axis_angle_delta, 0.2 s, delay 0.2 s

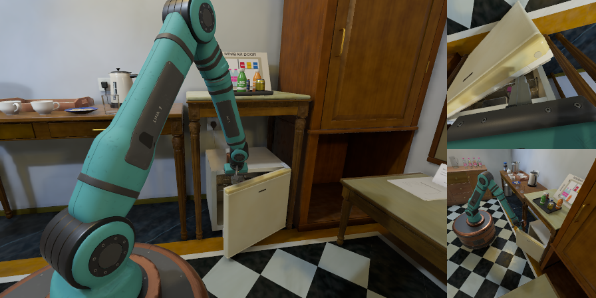R 783 104 458, 30 31 -90, -71 71 0, 0. Base. Camera -82 -449 967, 77 55 -31, 58 -81 0

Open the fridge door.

position: -2.8 -11.5 -0.2; rotation: -0.93 0.23 -0.29 0.3; gripper: 0.0
base: 0.0 0.0 0.0
